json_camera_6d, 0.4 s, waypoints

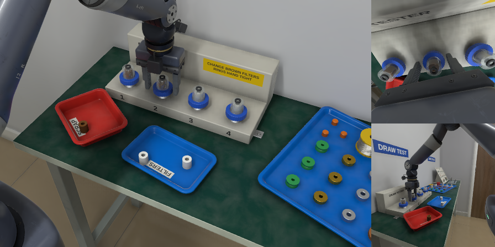R -61 -95 1027, 0 69 72, 95 23 -22, 67. Base. Camera 722, 0 -70 -71
{"arm": {"position": [-0.061, -0.095, 1.027], "rotation": [0.322, -0.681, 0.658, 0.947, 0.233, -0.222], "gripper": 0.067}, "base": [0.000, 0.000, 0.000]}

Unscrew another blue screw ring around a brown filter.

{"arm": {"position": [-0.061, -0.095, 1.027], "rotation": [0.322, -0.681, 0.658, 0.947, 0.232, -0.222], "gripper": 0.045}, "base": [0.000, 0.000, 0.000]}
